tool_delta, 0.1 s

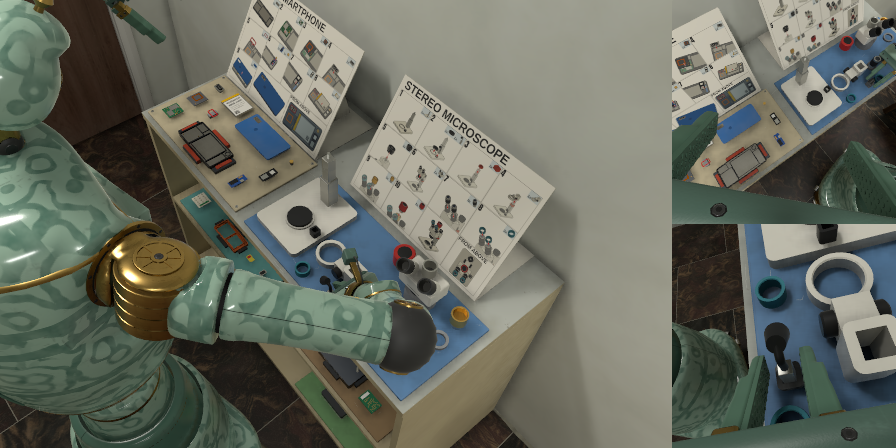R -10 1095 658, -44 72 54, 78 0 62, 28. L -304 642 965, 61 79 4, -13 14 -98, 110. Base. Camera 1139, 0 80 61, 100 0 0

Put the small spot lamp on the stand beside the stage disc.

R500500500499500501472 L500500500500500500500 B500500500
